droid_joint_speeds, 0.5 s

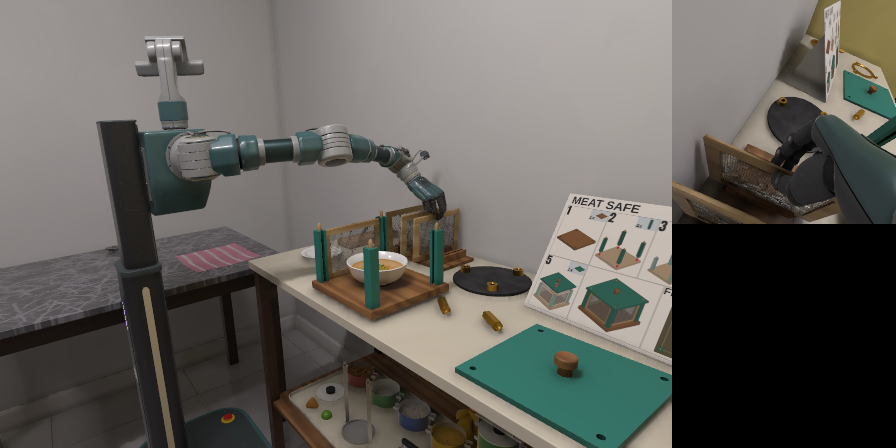R joints 93 21 -115 42 68 -77 124, 766 -299 155, 31 0 -95, -1 -100 0, 1, tips 15 37 124, 23 53 125, 6 53 125, -9 40 63, -21 39 57. Torso joints 698. Base. Camera -255 -1238 476, 54 81 -24, 82 -56 -5

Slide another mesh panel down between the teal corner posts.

[0.22, 0.10, -0.02, 0.19, 0.06, -0.10, -0.07, 1.00, 0.000, 0.000, 0.000, -0.001, -0.002, -0.001, 0.001, -0.002, -0.002, 0.000, 0.000, -0.008, 0.000, 0.001, -0.005, 0.000, 0.000, 0.000, 0.000]
